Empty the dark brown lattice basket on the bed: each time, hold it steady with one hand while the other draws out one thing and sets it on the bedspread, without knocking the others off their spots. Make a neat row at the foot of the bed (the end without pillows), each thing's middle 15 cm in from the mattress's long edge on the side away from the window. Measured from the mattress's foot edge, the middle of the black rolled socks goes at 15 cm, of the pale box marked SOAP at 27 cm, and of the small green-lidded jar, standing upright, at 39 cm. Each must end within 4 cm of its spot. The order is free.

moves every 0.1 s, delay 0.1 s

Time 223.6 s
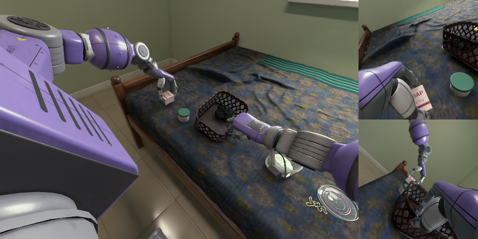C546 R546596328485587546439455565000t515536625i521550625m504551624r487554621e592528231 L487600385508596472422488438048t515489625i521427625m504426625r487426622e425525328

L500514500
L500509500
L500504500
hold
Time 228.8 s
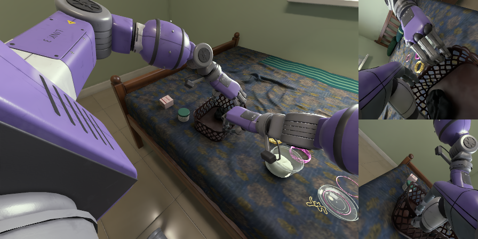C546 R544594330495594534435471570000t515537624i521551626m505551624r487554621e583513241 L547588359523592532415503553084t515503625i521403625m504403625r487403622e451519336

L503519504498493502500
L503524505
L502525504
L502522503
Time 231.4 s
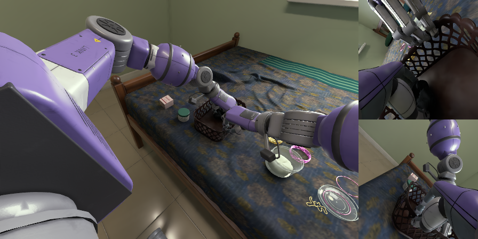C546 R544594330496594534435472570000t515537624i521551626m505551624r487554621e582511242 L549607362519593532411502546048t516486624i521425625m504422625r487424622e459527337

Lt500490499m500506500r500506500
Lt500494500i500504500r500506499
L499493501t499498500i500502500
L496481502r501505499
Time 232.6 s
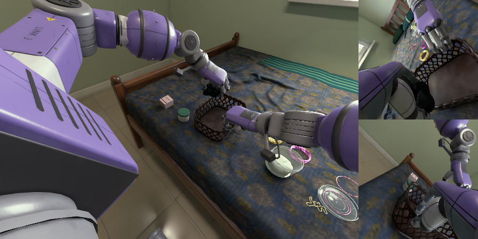C546 R544594330496594534435472570000t515537624i521551626m505551624r487554621e582511242 L533582371516593533408502539044t515487625i521428625m504428625r487432622e442517334

L451507527500491501500
L451508527500491501500
L451509527500491500500
L451509527500491500500
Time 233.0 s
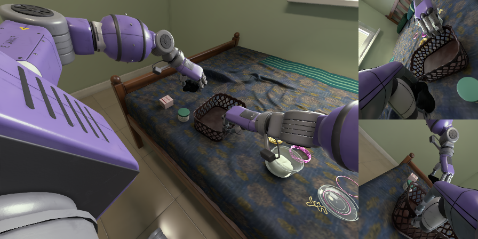C546 R544594330496594534435472570000t515537624i521551626m505551624r487554621e582511242 L512584381512593535404502527045t516488624i521428625m504428625r487433622e429521330

L451509527500491501500
L452508526500491501500
Rt501515495i499495498r501498500 L451509527500490500500
L453511526500491500500
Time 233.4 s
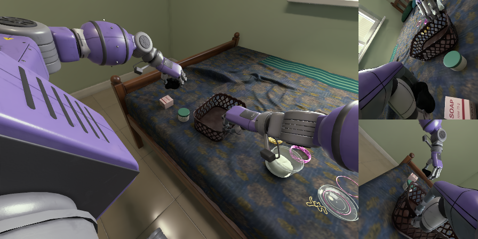C546 R544594330496594534435472570000t515537624i521551626m505551624r487554621e582511242 L491588393507593536401502514046t516488624i521428625m504428625r487433622e421525326

L454515525500492501500
L458519523501493501500
L465523519501494500500
L474527515
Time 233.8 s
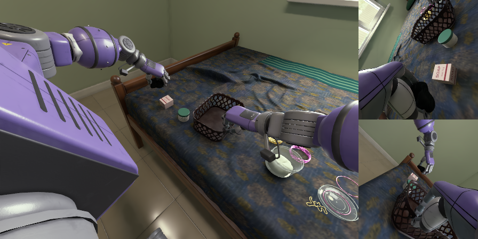C546 R544594330496594534435472570000t515536625i521550625m505551624r488554622e582511242 L472594403503593537400502503046t516488624i521428625m504428625r487433622e419527325

L485527509500498501500
L492525504500499501500
L498518501
L499513501
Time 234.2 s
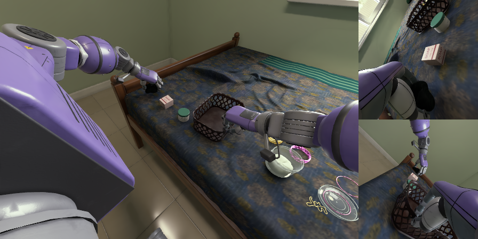C546 R544594330496594534435472570000t515536625i521550625m505551624r488554622e582511242 L464604407501593537400502499046t516488624i521428625m504428625r487433622e424529327

L500508500
hold
Ri500497499r500497498
hold
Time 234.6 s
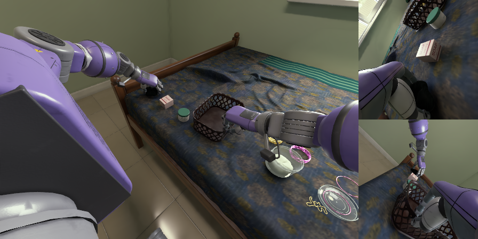C546 R544594330496594534435472570000t515536625i521550625m505551624r488554622e582511242 L464608407501593537400502499046t516488624i521428625m504428625r487433622e425530328

hold
R500500500t500508498i500498500m500499500r500499500 Lt499497501i500499501m500499501r500499500
R500501500t500499500i500499500m500501500r500500501 L500499500t499506502i500487503m500487502r500485502
Ri499500500r500501501 L500498500t499516501i500479502m500477501r500472500
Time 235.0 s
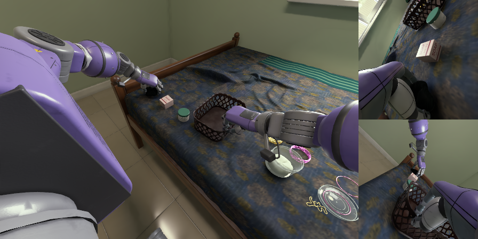C546 R544594330496594534435472570000t516537625i521551626m505551624r487554622e582511242 L464608407501593537400502499047t516489624i521427626m504428625r487432622e425530328

R500499500t500498500i499501500m500502500r500502500 Lt500517499i500478499m500474499r501475500
R500498499t500498500m500502500r500503500 L500499500t500514497i500480496m500479497r501481498
R500496499t500497500i500503500m500503500r500504500 L500499500t500506498i500490497m500490498r500489498
R500488497t500492499i500515500m500509500r500509500 L500498500i500496499m500498499
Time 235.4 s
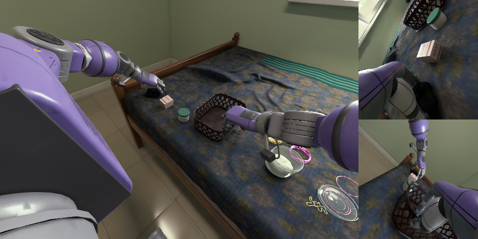C546 R544594330496594534435472570003t516534625i520551626m505553624r487555622e582511242 L464608407501593537400502499091t515507625i521402626m504400626r488404623e425530328

R501477494t500486499i501524499m500515501r501509499 L500496500
R501464490t500484499i501524498m500519501r501512499 L500487498t500499501r500499500
R500458486t500487500i501517499m499516501r500514500 L500476496
R499458483t500495500r500512500 L500464492
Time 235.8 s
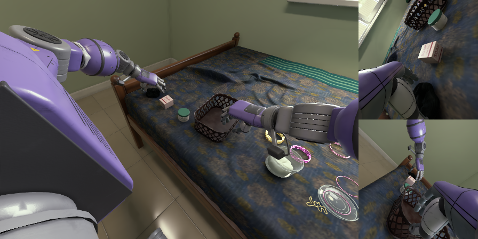C546 R544585328496594534435471570033t515521624i521570625m505568625r488566622e582503239 L464605407501593537400502499096t515509624i521398625m504398625r487397621e424529327

R499463482i500502501r500508500 L500457488
R499470483 L500457484
R499477486 L499462483
R499487493 L499471485
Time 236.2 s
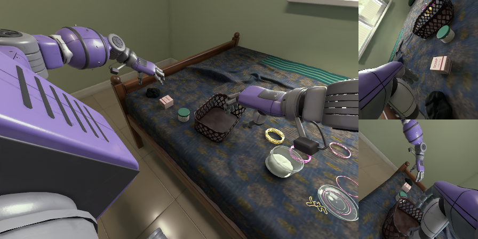C546 R544569321496594534435471570047t515516624i521578626m504577625r488578622e580489231 L464589402501593537400502499095t515508624i521398625m504398625r488397621e413528321

L499478488
L499487492
L500495497
R500500500
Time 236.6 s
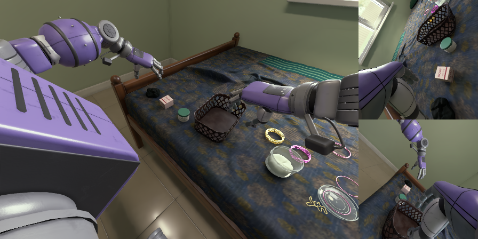C546 R543566319496594534435471570046t515516624i521578626m504577625r488578622e579485229 L464579397501593537400501499095t515508624i521398625m504398625r488397621e408531316

hold
hold
hold
hold
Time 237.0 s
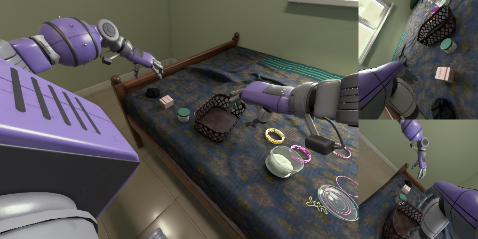C546 R543566319496594534435472570046t515516624i521578626m504577625r488578622e579485229 L464579397501593537400502499095t515508624i521398625m504398625r488397621e408531316

hold
hold
hold
hold
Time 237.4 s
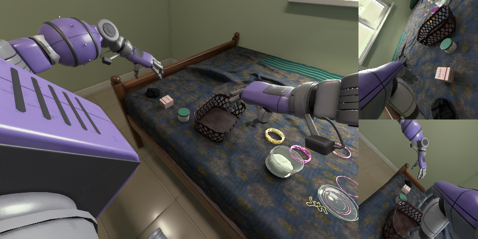C546 R543566319496594534435472570046t515516624i521578626m504577625r488578622e579485229 L464579397501593537400502499095t515508624i521398625m504398625r488397621e408531316

hold
hold
hold
hold
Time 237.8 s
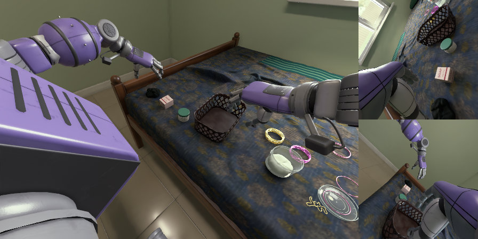C546 R543566319496594534435472570046t515516624i521578626m504577625r488578622e579485229 L464579397501593537400502499095t515508624i521398625m504398625r488397621e408531316

done
